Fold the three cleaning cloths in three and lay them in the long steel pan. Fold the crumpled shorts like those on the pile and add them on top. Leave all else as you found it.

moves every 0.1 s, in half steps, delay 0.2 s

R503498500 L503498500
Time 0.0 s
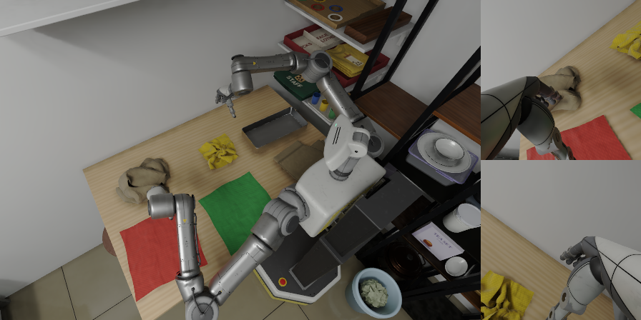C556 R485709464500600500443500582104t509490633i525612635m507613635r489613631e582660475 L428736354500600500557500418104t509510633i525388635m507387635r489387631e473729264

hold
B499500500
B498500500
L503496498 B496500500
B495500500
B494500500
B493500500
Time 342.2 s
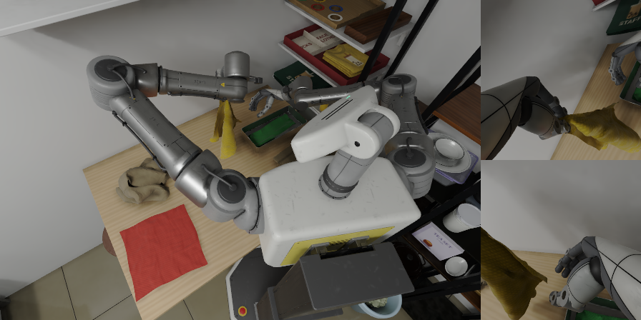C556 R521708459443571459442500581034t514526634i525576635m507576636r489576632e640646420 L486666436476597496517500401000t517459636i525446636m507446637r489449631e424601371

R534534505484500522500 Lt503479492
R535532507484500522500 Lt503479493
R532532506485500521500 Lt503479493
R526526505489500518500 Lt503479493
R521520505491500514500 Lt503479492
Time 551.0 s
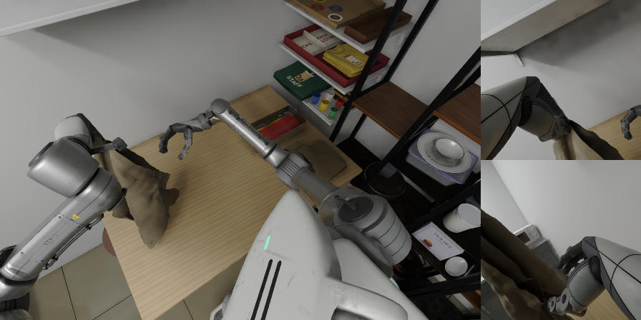C556 R441683381465548419407493536053t513516634i525585635m507585636r489587631e548677356 L414624346495592539556535425000t517461635i519445635m508448636r488449632e383639254

R499504486 Lt504469487
R501500492497500500500 Lt504469487
Lt504469487
R502498499 Lt504469487
Lt504469487
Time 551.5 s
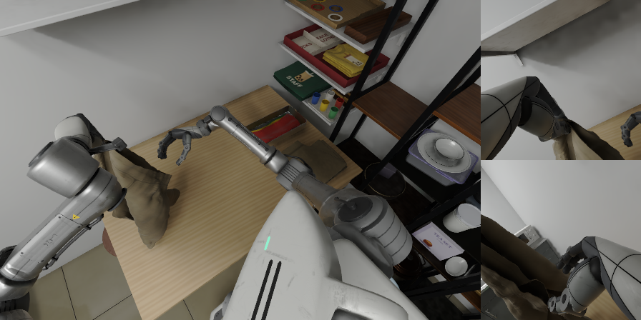C556 R440685376464541416408500540053t513516634i525585635m507585636r489587631e549680353 L414624346495592539556535425000t517461635i519445635m508448636r488449632e383639254

Lt504469487
Lt504469487
Lt504469487
Lt504469487
Lt504469487
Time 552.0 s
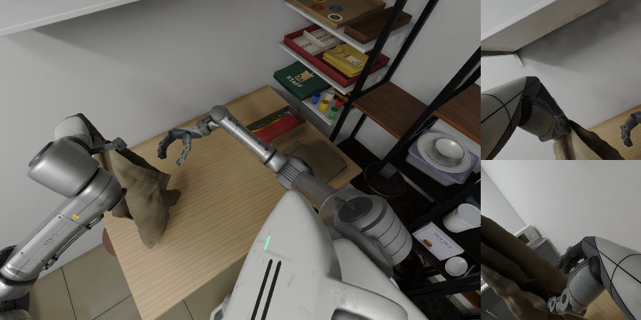C556 R440685377464541416408500539053t513516634i525585635m507585636r489587631e549680353 L414624346495592539556535425000t517461635i519445635m508448636r488449632e383639254

Lt504469487
Lt504469487
R501498494t500498500i500501500m500502500r500501500 Lt504469487
R502500489 Lt504469487
R500504480t500499500 Lt504469487
R498508474 Lt504469487
R496510468 Lt504469487
R494514465 Lt504469487
R493514463 Lt504469487
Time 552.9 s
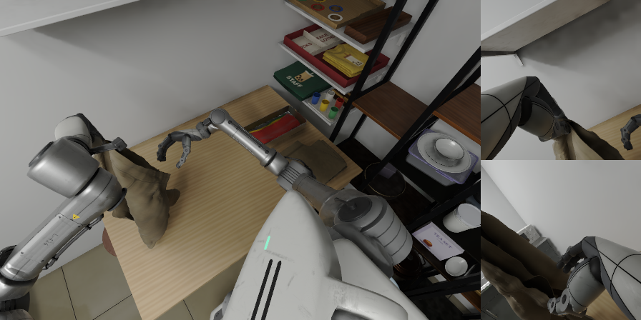C556 R440686373464541416408500539055t513515634i525586635m507587636r489587631e550681351 L414624346495592539556535425000t517461635i519445635m508448636r488449632e383639254

R491514464 Lt504469487
R490514463 Lt504469487
R490514466 Lt504469487
R490512470 Lt504469487
R491510477 Lt504469487
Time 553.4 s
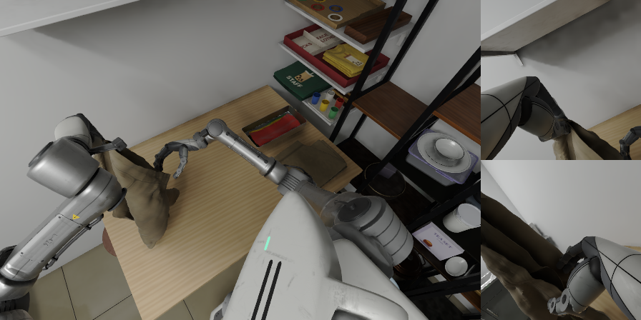C556 R437690365464541416408500539055t513515634i525586635m507587636r489587631e550686347 L414624346495592539556535425000t517461635i519445635m508448636r488449632e383639254

R495506484 Lt504469487
R498502491 Lt504469487
Lt504469487
Lt504469487
Lt504469487
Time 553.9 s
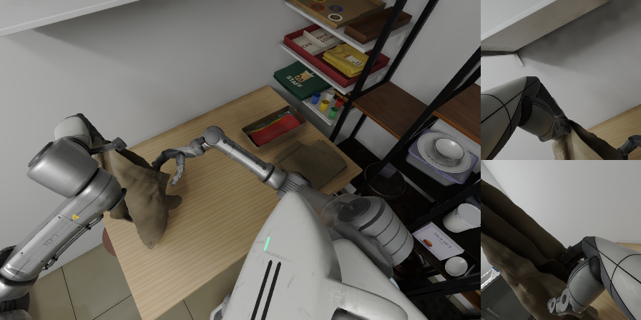C556 R435693360464541416408500539055t513515634i525586635m507587636r489587631e550688344 L414624346495592539556535425000t517461635i519445635m508448636r488449632e383639254

Lt504469487
Lt504469487
Lt504469487
Lt504469487
Lt504469487
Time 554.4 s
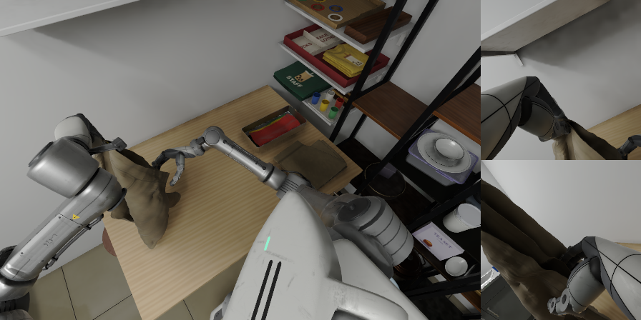C556 R435693360464541416408500539055t513515634i525586635m507587636r489587631e549688344 L414624346495592539556535425000t517461635i519445635m508448636r488449632e383639254

Lt504469487
Lt504469487
Lt504469487
Lt504469487
Lt504469487
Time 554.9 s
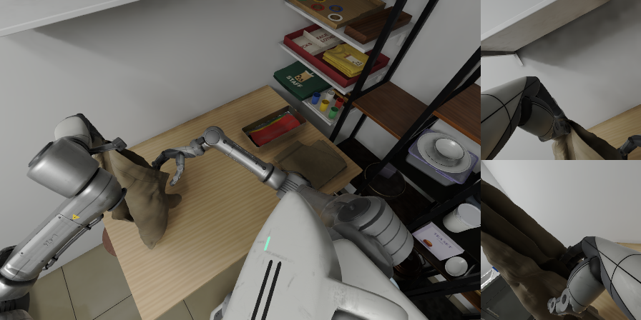C556 R435693360464541416408500539055t513515634i525586635m507587636r489587631e549688344 L414624346495592539556535425000t517461635i519445635m508448636r488449632e383639254

Lt504469487
Lt504469487
Lt504469487
Lt504469487
Lt504469487
Lt504469487
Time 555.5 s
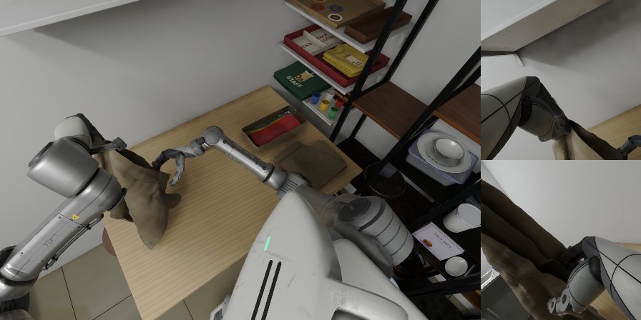C556 R435693360464541416408500539055t513515634i525586635m507587636r489587631e549688344 L414624346495592539556535425000t517461635i519445635m508448636r488449632e383639254

Lt504469487
Lt504469487
Lt504469487
Lt504469487
Lt504469487
Lt504469487
Lt504469487
Lt504469487
Lt504469487
Lt504469487
Rt500503500i500497500m500496500r500497500 Lt504469487
Rt501505500i500495500m500494500r500495500 Lt504469487
Rt501505500i500495500 Lt504469487
Rt501504500i500495500m500494500r500495500 Lt504469487
Rt501504500i500495500m500494500r500495500 Lt504469487
Ri500495500m500494500r500495500 Lt504469487
Rt501504500i500495500m500494499r500495500 Lt504469487
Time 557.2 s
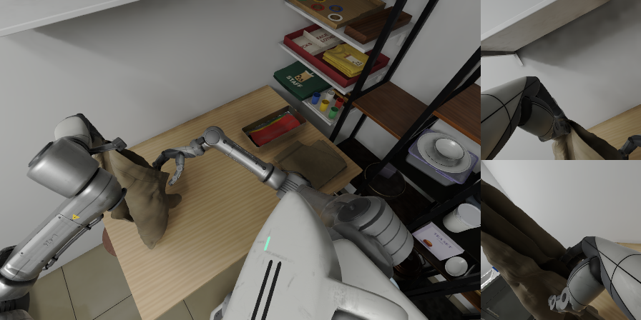C556 R435693360464541416408500539044t514520634i525581635m507581636r489582631e549688344 L414624346495592539556535425000t517461635i519445635m508448636r488449632e383639254

Rt501504500i500495500m500494499r500496500 Lt504469487
Ri500495500m500494500r500496500 Lt504469487
Rt501504500i500495500r500496500 Lt504469487
Rt501504500i500495500m500495500r500496500 Lt504469487
Rt501504500i500495500m500495500r500496500 Lt504469487
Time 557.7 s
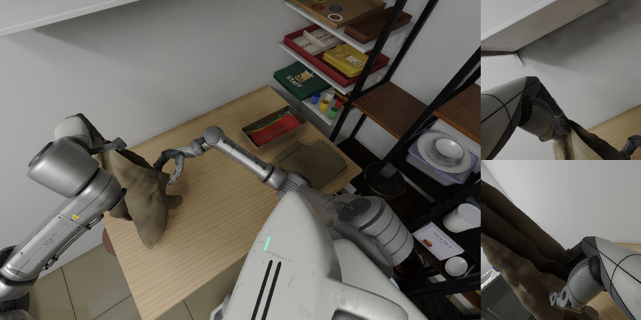C556 R435693360464541416408500539030t514526634i525572635m507571635r489575631e549688344 L414624346495592539556535425000t517461635i519445635m508448636r488449632e383639254

Rt501504500i500495500m500495500r500496500 Lt504469487
Rt501504500i500495500m500495500r500496500 Lt504469487
Rt501504500i500495500m500495500r500496500 Lt504469487
Rt501504500i500494500m500495500r500496500 Lt504469487
Rt501504500i500494500m500495500r500496500 Lt504469487
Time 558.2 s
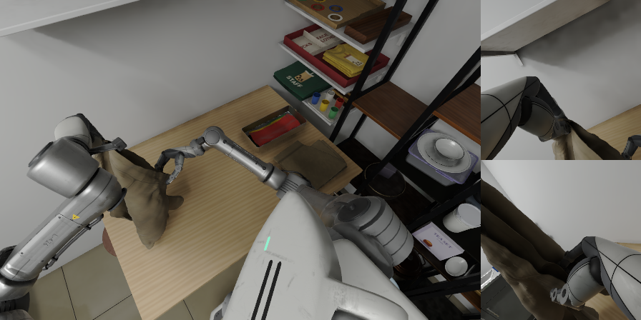C556 R435693360464541416408500539016t515531634i525565636m507563635r489568631e549688344 L414624346495592539556535425000t517461635i519445635m508448636r488449632e383639254

Rt501504501i500494500m500494500r500496500 Lt504469487
Rt501504501i500494500m500494500r500496500 Lt504469487
Rt501505500i500494499m500494500r500495500 Lt504469487
Rt501507500i499494499r500495500 Lt504469487
Rt501508499r500495500 Lt504469487
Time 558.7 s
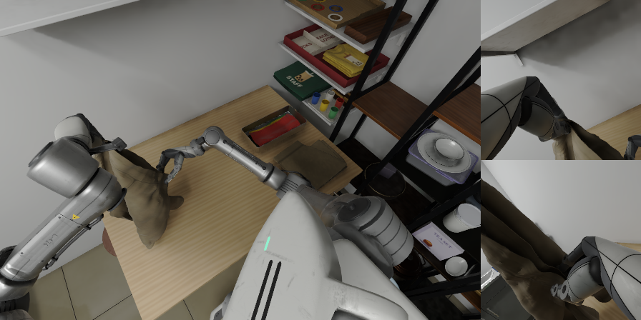C556 R435693360464541416408500539004t516536635i525557636m507556636r489563631e549688344 L414624346495592539556535425000t517461635i519445635m508448636r488449632e383639254

Rt501507498m499496498r500494500 Lt504469487
Rt502518494i498491497m499493496r500494500 Lt504469487
Rt503528489i496486494m499490494 Lt504469487
Rt504531487i495485493m499490494 Lt504469487
Rt504531487 Lt504469487
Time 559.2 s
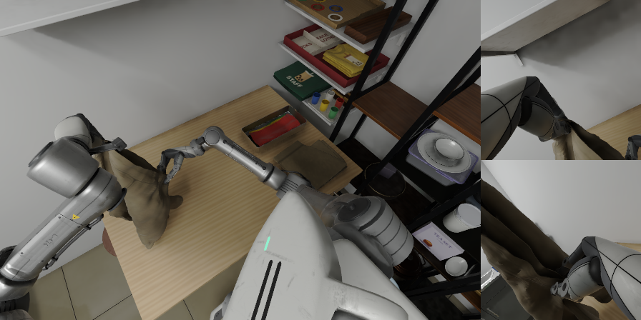C556 R435693360464541416408500539000t516538636i525553635m507554637r489553631e549688344 L414624346495592539556535425000t517461635i519445635m508448636r488449632e383639254

Rt504530488 Lt504469487
Rt504530488i493488495 Lt504469487
Rt504530488 Lt504469487
Rt504530488 Lt504469487
Rt504530488 Lt504469487
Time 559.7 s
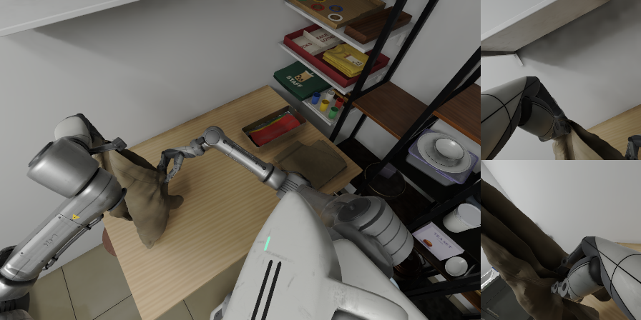C556 R435693360464541416408500539000t517539635i528551635m508554636r489551631e549688344 L414624346495592539556535425000t517461635i519445635m508448636r488449632e383639254

Rt504530488 Lt504469487
Rt504529488 Lt504469487
Rt504529488 Lt504469487
Rt504529488 Lt504469487
Rt504529488 Lt504469487
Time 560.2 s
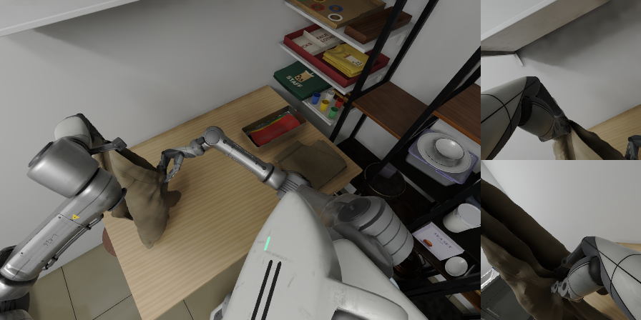C556 R435693360464541416408500539000t517539635i528551635m508554637r489551631e549688344 L414624346495592539556535425000t517461635i519445635m508448636r488449632e383639254

Rt504529488 Lt504469487
Rt504529488 Lt504469487
Rt504529488 Lt504469487
Rt504529488 Lt504469487
Rt504529488 Lt504469487
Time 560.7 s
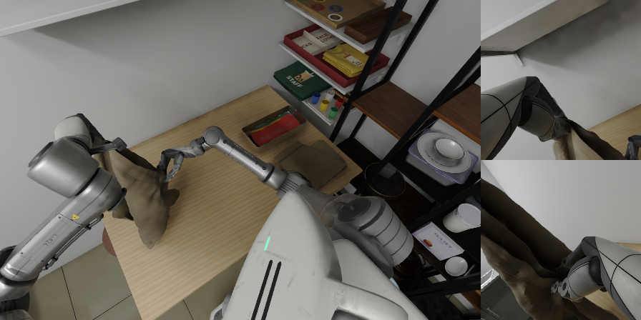C556 R435693360464541416408500539000t517539635i528551635m508554637r489551631e549688344 L414624346495592539556535425000t517461635i519445635m508448636r488449632e383639254

Rt504529488 Lt504469487
Rt504529488 Lt504469487
Rt504529488 Lt504469487
Rt504529488 Lt504469487
Rt504529488 Lt504469487
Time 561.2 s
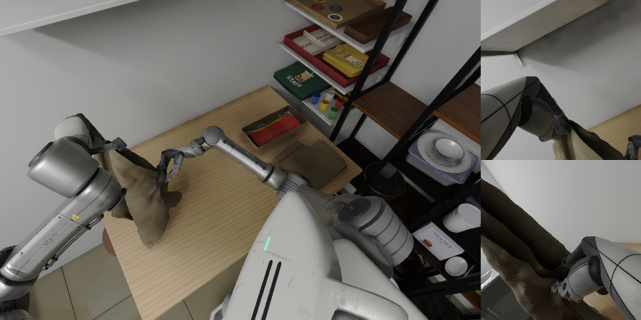C556 R435693360464541416408500539000t517539635i528551635m508554637r489551631e549688344 L414624346495592539556535425000t517461635i519445635m508448636r488449632e383639254

Rt504529488 Lt504469487
Rt504529488 Lt504469487
Rt504529488 Lt504469487
Rt504529488 Lt504469487
Rt504529488 Lt504469487
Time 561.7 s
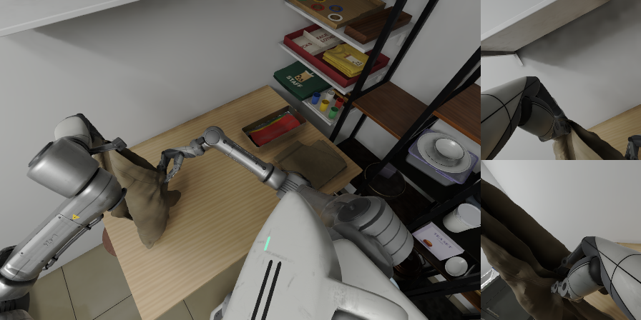C556 R435693360464541416408500539000t517539635i528551635m508554637r489551631e549688344 L414624346495592539556535425000t517461635i519445635m508448636r488449632e383639254

Rt504529488 Lt504469487
Rt504529488 Lt504469487
R507494502502502499500t504529488 Lt504469487
R513492508506504498500t504529488 L502498499500498500500t504469487
R522488513512504499500t504529488 L502500499498498501500t504469487
R529482519514506499500t504529488 L502502499t504469487
R532480523516508498500t504529488 L500502497498500501500t504469487
R533478525516508498500t504529488 L499502498498498501500t504469487
R533478525518508497500t504529488 L499504498497498502500t504469487
